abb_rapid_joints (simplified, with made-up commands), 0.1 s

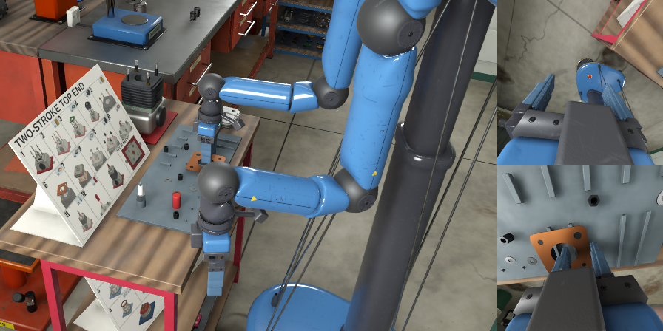R joints 1 -4 96 0 -92 9, 408 -221 825, 0 0 -100, -17 -99 0, 40. L joints 26 -7 120 0 -113 -16, 347 347 940, 0 0 -100, 17 -99 0, 94. Torso joints 775. Base. Camera 309 1145 1775, -1 -81 -58, -100 -4 8
T_ROB_R: MoveAbsJ [0.9,-4.3,96.3,-0.2,-92.3,9.0], v10, fine, tool0;
T_ROB_R: g_MoveTo 39.9;
T_ROB_L: MoveAbsJ [26.2,-7.2,120.1,-0.1,-112.9,-16.3], v10, fine, tool0;
T_ROB_L: g_MoveTo 94.0;
Set_torso [774.6];
Set_base [0.0,0.0,0.0];

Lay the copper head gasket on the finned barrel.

T_ROB_R: MoveAbsJ [0.9,-4.2,96.2,-0.2,-92.2,9.0], v20, fine, tool0;
T_ROB_R: g_MoveTo 0.0;
Set_base [0.0,0.1,0.0];
